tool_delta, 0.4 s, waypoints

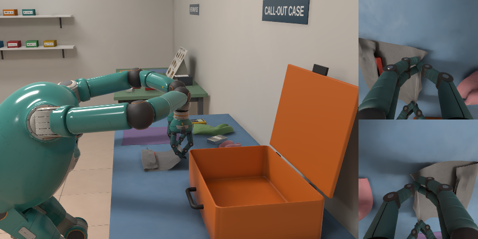R 5 562 1500, 0 100 -1, -99 0 -13, 0, tips 0 -5 146, 12 5 147, -12 5 147. L -11 563 1645, 0 100 0, 99 0 16, 0, tips 0 5 146, 12 -6 147, -12 -6 147. Base. Camera 1419, 0 27 96, 100 1 0

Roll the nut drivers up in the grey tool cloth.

R499516472500500499500t500518491i500486494m500487494 L499483473500499500501t500481490i500513494m500514494
